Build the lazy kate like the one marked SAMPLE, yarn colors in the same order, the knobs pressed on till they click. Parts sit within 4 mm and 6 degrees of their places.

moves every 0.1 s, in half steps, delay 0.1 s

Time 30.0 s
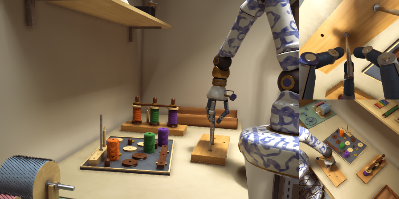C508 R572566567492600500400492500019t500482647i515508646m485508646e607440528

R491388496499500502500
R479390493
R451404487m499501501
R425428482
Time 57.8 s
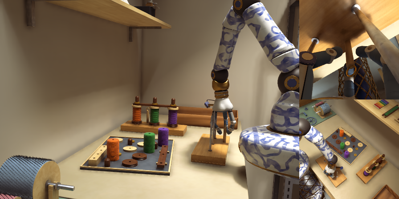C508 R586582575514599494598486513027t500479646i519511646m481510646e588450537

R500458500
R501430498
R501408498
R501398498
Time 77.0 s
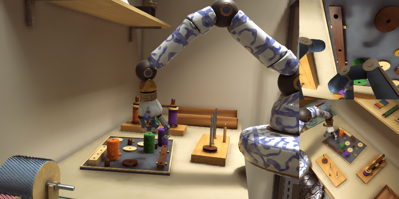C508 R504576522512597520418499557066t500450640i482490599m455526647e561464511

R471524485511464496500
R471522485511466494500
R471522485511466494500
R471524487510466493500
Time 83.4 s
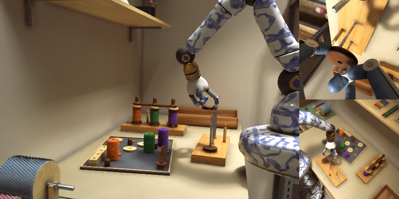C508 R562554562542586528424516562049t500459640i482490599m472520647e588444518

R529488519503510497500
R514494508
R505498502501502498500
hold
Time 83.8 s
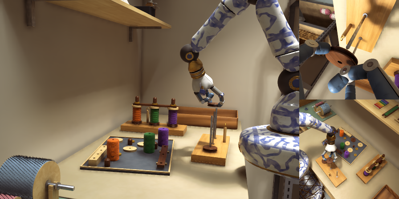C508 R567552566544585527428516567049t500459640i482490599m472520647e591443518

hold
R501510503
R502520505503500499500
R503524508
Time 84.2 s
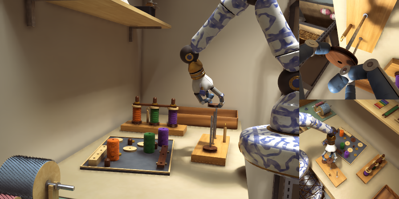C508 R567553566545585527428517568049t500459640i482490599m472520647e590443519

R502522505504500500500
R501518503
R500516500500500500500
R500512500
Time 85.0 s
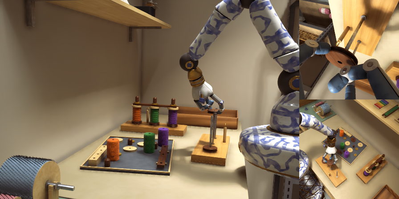C508 R568559567546584528429516568049t500459640i482490599m472520647e586446520

hold
R500516500
R500536500
R500552500
R500560500e463528521
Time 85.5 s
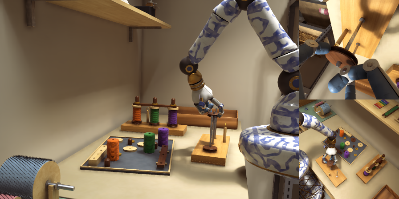C508 R568564567546584528429516568049t500459640i482490599m472520647e583447521

R500564500
R499564502
R500564500
R500564500
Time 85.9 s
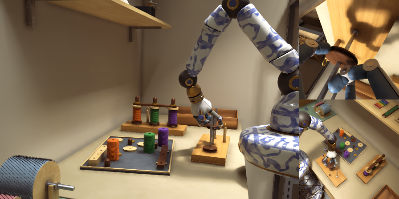C508 R568578567546584528429516568048t500459640i482490599m472520647e575454525

R500560500
R500556500500500500500
R500544500
R500530500
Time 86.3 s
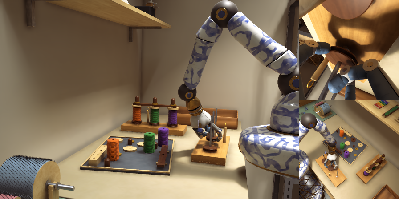C508 R568591567546584528429516568048t500458640i482490599m472520647e566462528

R500514500
hold
hold
Rt500486502m493504500
Rt500484502m491505501
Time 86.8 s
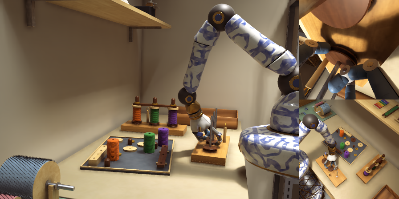C508 R568593567546584528429516568049t500458640i482490599m472520647e564465528

Rt500484502
Rt500493501m490504501
Rt500501500m492503500
Rt500505500m492502499
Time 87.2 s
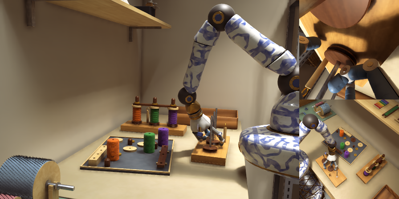C508 R568593567546584528429516568066t500442642i482490599m463524648e564465528

Rt500504500
Rt500502500
Rt500501499m498500500
Rt500500499
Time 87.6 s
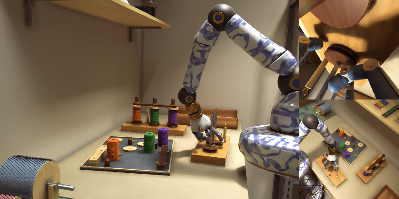C508 R568593567546584528429516568069t500446642i482490599m455526647e564465528

hold
Rt500501499
R500496500
R500476500
R496458500500498500500t500502500
R474452500497488503500t500502500
R449458497492478503500
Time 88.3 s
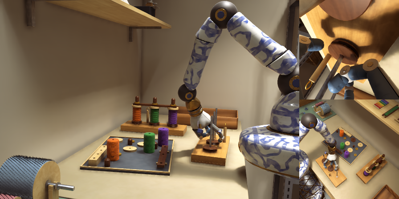C508 R567589567545584528428516568068t500448641i482490599m455526647e566462527

R432468496491472505500t500501499
R427476497491468505500
R425480496491466505500
R424482495491464505500
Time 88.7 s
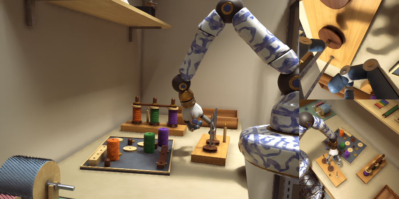C508 R554582567537587531416517552066t500449640i482490599m455526647e570458526

R424484495491464505500
R425484496493466506500
R425482496496466505500
R425482496496464505500
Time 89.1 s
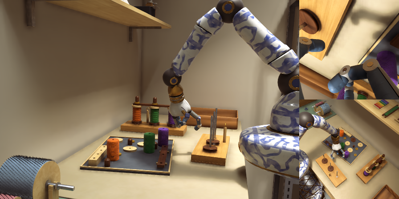C508 R538578566526590534406517528066t500450640i482490599m455526647e570458526

R425482496498464505500e497506507
R425482498498464504500
R425482498500464504500
R424482495500464504500
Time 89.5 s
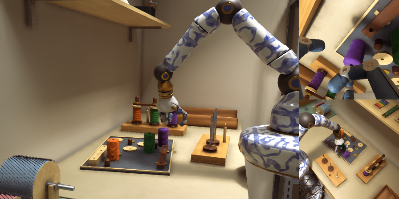C508 R522574565515592537401515502066t500449640i482490599m455526647e569459527

R424482495501464503500
R425482496503464503500
R423486497505464504500
R424488495505464504500
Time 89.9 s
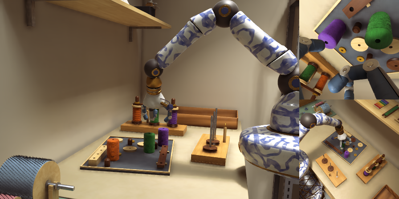C508 R505571564503592540404513477066t500449640i482490599m455526647e566462527

R424496495505466502500
R421504496507464503500
R419518495507464503500
R417534496508466501500
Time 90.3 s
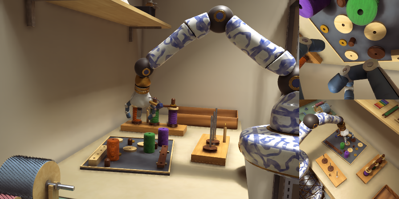C508 R488570563491590542412513454066t500449640i482490599m455526647e561468527

R418558497510468502500
R425574496510472502500
R439576495508476501500
R452570499505482502500
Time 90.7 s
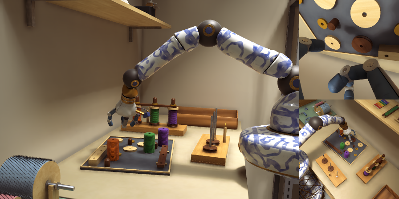C508 R471581562481588544425516436066t500449640i482490599m455526647e552482527

R468554499505488502500
R481536498
R492518499501498503500
hold
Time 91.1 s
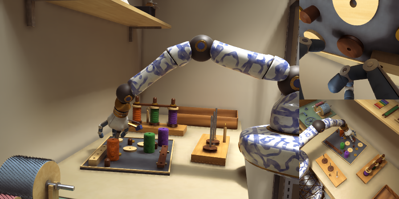C508 R464592562477586545432519429066t500449640i482490599m455526647e546493526

hold
hold
R503512499
R504524500
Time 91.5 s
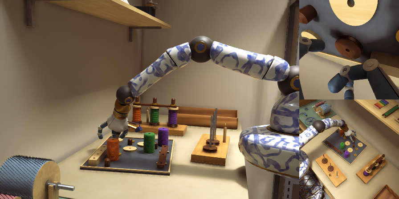C508 R463593562476586545432518429066t500449640i482490599m455526647e546494526

R503532499
R503534499
R503530499
R500520500
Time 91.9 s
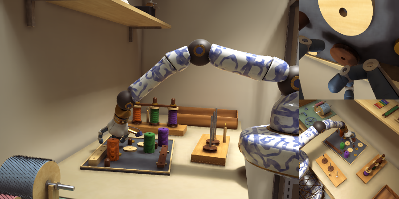C508 R464599562476586545432518429066t500449640i482490599m455526647e545497525

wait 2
Rt500501500
hold
Rt500505500m508495500
Rt500512500
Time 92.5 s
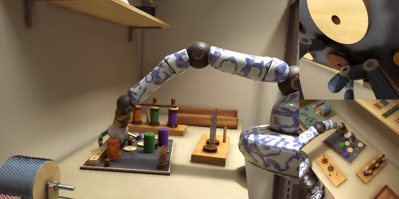C508 R464602562476586545432518429066t500450640i482490599m455526647e545499525

Rt500512500m508495500
Rt500512499m507496500
Rt500512499m507496500
Rt500512499m507496500
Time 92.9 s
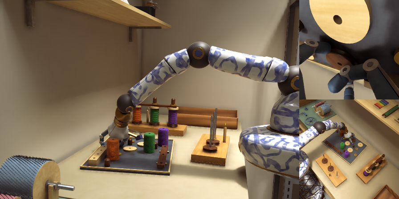C508 R464601562476586545432518429053t500460640i482490599m463521647e545499525

Rt500511498m508495499
Rt500509499
Rt500505499
R499504497498498499500t500503499
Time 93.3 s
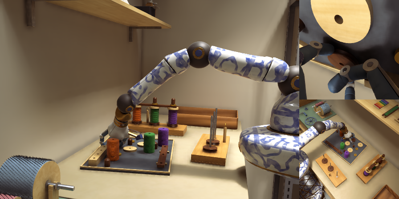C508 R464601562476586545432518429050t500464640i482490599m465523648e545499525

Rt500501499
Rt500502499m506493499
Rt500503499m506494499
R500500500t500503499m506495499
R502484501
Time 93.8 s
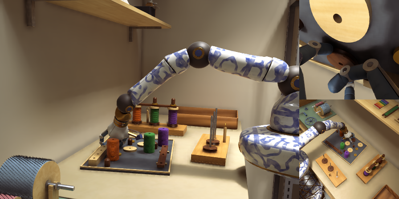C508 R464601562476586545432518429050t500463640i482490599m465522647e545499525

R504460502
R520430504500502500500e523440512
R539412511498506499500m504494499
R558412517494514499500
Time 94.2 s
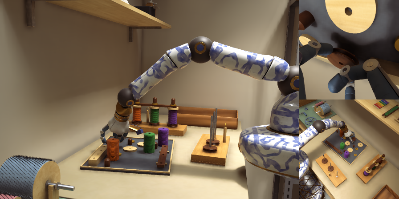C508 R466593562476586545432518429050t500462640i482490599m466522647e547492526

R572418521489520500500
R578434521487528501500
R576450520487532501500
R573466519487534499500
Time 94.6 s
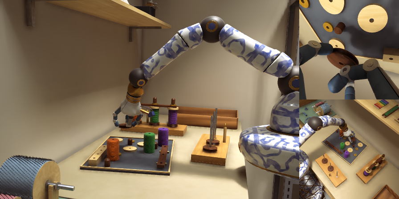C508 R479577566481589542423513438050t500462640i482490599m466522647e558474530

R568476519486536498500
R567482521486538496500
R564484517488536497500
R563484517490536498500
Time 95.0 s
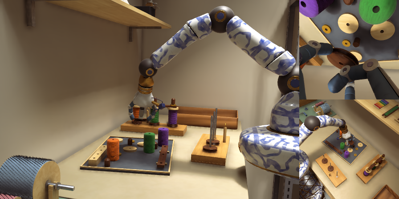C508 R494571570491592537409508458050t500462640i482490599m466522647e565466532

R564484519490536498500
R565486520493536497500
R564484519493536495500
R563484517493536495500
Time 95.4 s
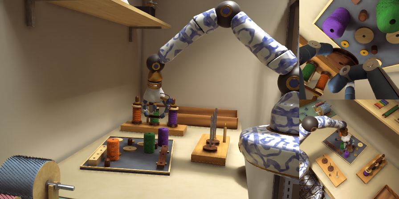C508 R508568574501595533402507482050t500462640i482490599m466522647e571461534

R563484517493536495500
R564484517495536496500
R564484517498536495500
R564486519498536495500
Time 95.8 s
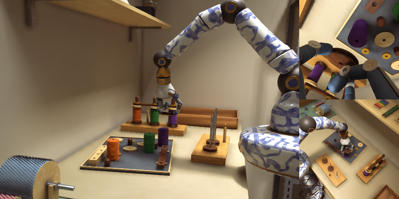C508 R522564577512596527401510508050t500462640i482490599m466522647e576457535

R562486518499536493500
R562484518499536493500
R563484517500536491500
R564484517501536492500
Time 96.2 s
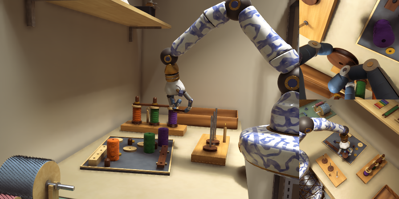C508 R535561581522595522407514533050t500462640i482490599m466522647e580454535

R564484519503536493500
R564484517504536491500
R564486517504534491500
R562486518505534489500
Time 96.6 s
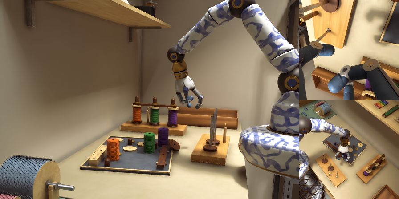C508 R549558584532593516420518557044t500465639i482490599m469517647e583452535

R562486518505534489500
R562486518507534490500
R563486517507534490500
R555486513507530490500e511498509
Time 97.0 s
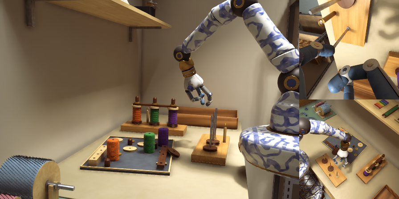C508 R562555588542590511438520576044t500466639i482490599m470517647e586451536

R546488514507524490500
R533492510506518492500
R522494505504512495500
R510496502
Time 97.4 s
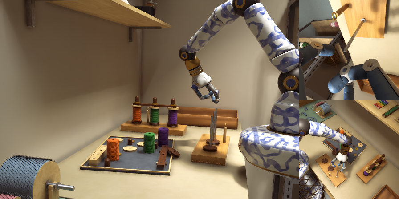C508 R573552590549587507454519587044t500466639i482490599m470517647e588451537

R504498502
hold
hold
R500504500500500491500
